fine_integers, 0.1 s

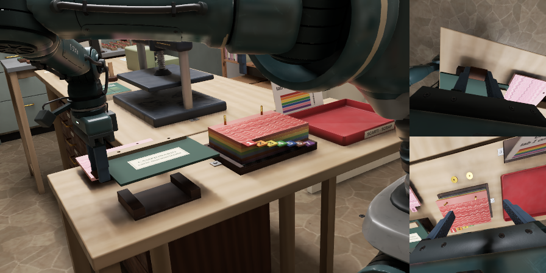R 505 -186 207, 1 -1 -100, -15 -99 0, 110. L 455 329 97, -1 0 -100, 99 -14 -1, 35. Base. Camera -252 615 423, 74 -58 -35, -64 -77 -8
50452,-18633,20720,31282,-2324,229,10978,45537,32899,9671,-23697,-20530,19,3524,0,0,0

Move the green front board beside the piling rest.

50437,-18626,20717,31282,-2329,225,10978,45500,34038,7585,-23723,-20558,64,0,-11,18,0
